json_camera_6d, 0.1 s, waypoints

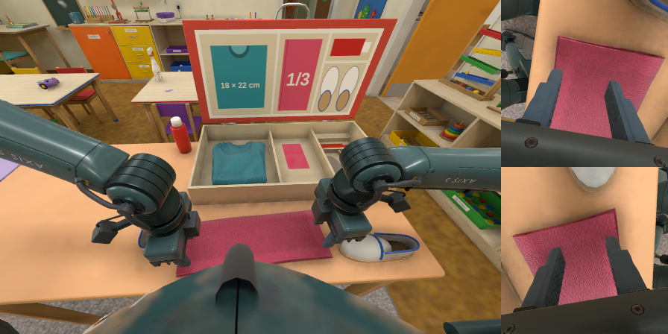R 164 143 405, -1 70 71, 10 71 -70, 42. L -134 169 378, 0 71 71, -11 -70 70, 44. Base. Head -3 45. Camera 446, 0 -71 -71
{"right": {"position": [0.164, 0.143, 0.405], "rotation": [0.995, -0.066, 0.081, 0.104, 0.708, -0.698], "gripper": 0.042}, "left": {"position": [-0.134, 0.169, 0.378], "rotation": [-0.994, 0.081, -0.075, -0.110, -0.701, 0.705], "gripper": 0.044}, "base": [0.000, 0.000, 0.000], "head": [-0.051, 0.787]}

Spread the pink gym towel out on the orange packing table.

{"right": {"position": [0.163, 0.144, 0.406], "rotation": [0.994, -0.058, 0.089, 0.104, 0.708, -0.698], "gripper": 0.042}, "left": {"position": [-0.135, 0.170, 0.378], "rotation": [-0.994, 0.081, -0.074, -0.110, -0.700, 0.705], "gripper": 0.044}, "base": [0.000, 0.000, 0.000], "head": [-0.033, 0.787]}
